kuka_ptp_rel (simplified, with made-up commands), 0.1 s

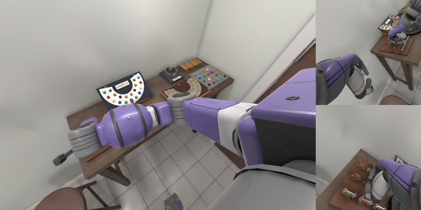R joints 74 14 -80 104 10 -91 81, 471 56 20, 7 0 -100, 100 -2 7, 4, tips 17 33 106, 18 61 108, 7 43 74, -10 40 66. L joints 68 92 -58 125 75 -40 12, 418 317 128, 0 0 -100, -90 43 0, 4, tips 18 -33 107, 18 -61 108, 6 -43 74, -10 -40 66. Torso joints 432. Base. Head -34 52. Camera 149 -42 507, 51 -34 -79, -56 -83 0

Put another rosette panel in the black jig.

R: GRIP(0.0)
R: SET_thumb({thumb_x 0.0, thumb_y 2.5, thumb_z 0.0})
R: SET_index({index_x 0.5, index_y -2.9, index_z 0.1})
L: GRIP(4.7)
